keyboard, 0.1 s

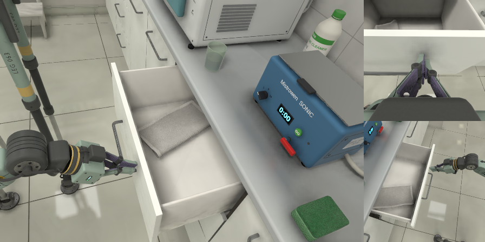R -59 594 334, 73 62 28, 35 0 -94, 0. Camera 1380, 11 75 65, 99 -14 0

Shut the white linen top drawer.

> d21 w7
